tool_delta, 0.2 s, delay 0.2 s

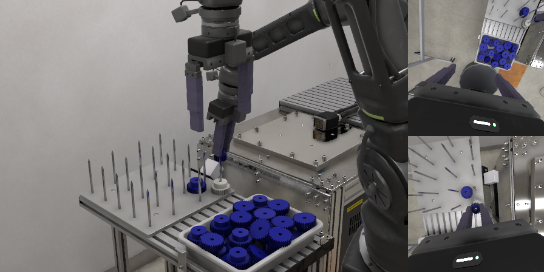R 29 581 1302, -17 98 13, 62 0 78, 22. L 23 346 925, 0 100 0, 72 0 70, 110. Camera 714, -1 39 92, 100 2 0

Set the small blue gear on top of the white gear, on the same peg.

R492500535500500500491 L500500500
